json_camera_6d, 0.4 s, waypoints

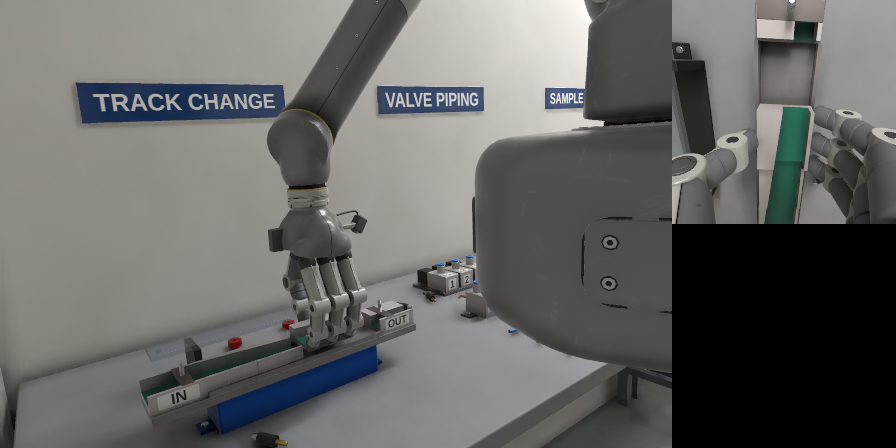R -28 148 690, 6 98 16, 55 10 -83, 50, tips 0 -37 175, 30 36 178, 0 36 178, -30 36 178. Base. Camera 361, -7 -98 -17
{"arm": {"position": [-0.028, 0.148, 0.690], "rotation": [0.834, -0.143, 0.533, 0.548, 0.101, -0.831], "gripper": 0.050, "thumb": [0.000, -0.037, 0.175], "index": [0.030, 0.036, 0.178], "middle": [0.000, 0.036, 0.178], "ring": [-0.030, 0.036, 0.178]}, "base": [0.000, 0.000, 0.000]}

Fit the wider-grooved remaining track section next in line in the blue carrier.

{"arm": {"position": [-0.033, 0.157, 0.689], "rotation": [0.833, -0.150, 0.532, 0.548, 0.096, -0.831], "gripper": 0.035, "thumb": [0.000, -0.016, 0.169], "index": [0.030, 0.025, 0.176], "middle": [0.000, 0.023, 0.175], "ring": [-0.030, 0.025, 0.176]}, "base": [0.000, 0.000, 0.000]}
